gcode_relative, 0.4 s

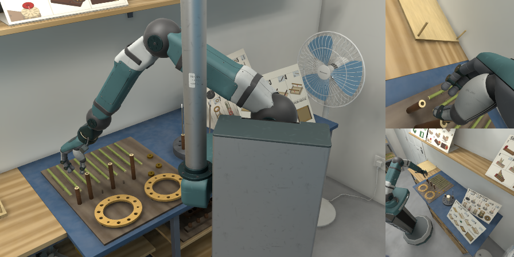R 141 637 1002, 1 0 -100, 13 99 0, 28, tips 15 25 125, 24 68 126, 6 68 126. Base. Camera -846 -12 1764, 85 21 -48, 23 -97 -2

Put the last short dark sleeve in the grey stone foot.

G91 G1 X-6.1 Y3.2 Z-12.3 A0.1 B0.6 C0.1 S27.9
